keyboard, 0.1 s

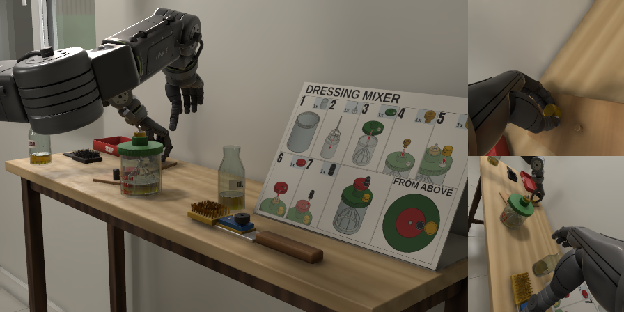R -103 184 1166, 1 100 10, 5 -10 99, 81, tips 13 -25 94, 17 104 95, 3 104 96, -11 105 93, -24 99 76. L -207 367 1694, 0 100 0, -93 0 -37, 18, tips 13 -23 105, 20 -53 106, 5 -54 106, -8 -34 55, -18 -33 50. Base. Camera 394, 0 21 98, 100 -1 0

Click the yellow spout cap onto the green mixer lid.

L> x17 thumb 1 -8 -3 index -1 3 -1 middle 0 2 -2 ring 0 -1 -3 little 1 0 -1
